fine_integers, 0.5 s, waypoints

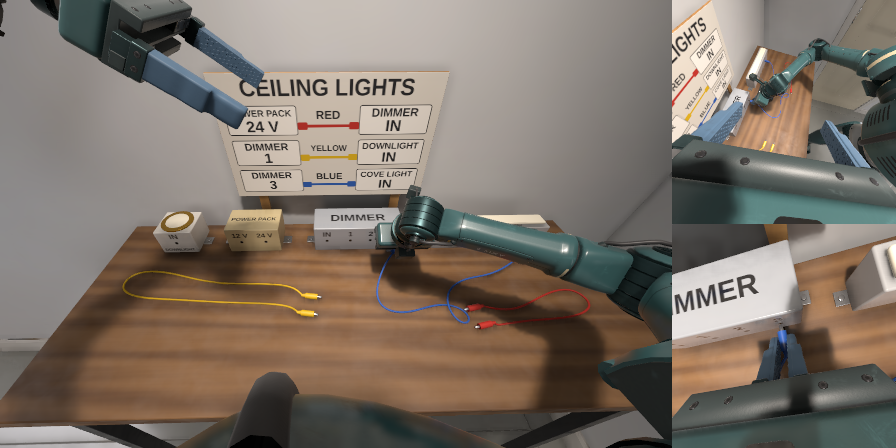R 514 -239 45, 51 -8 -86, -18 -98 -1, 11. L 421 17 431, -9 -79 -60, -99 13 -1, 110. Base. Head -12 42. Camera 111 -17 512, 73 -15 -67, -20 -98 0
51407,-23912,4495,29798,-2751,8243,1056,42061,1711,43095,15396,-17610,7810,11000,0,0,0,-2041,7321

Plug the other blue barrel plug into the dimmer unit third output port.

52164,-24126,4476,29799,-2744,8249,0,42065,1734,43099,15394,-17609,7810,11000,-2,1,0,-2048,7317
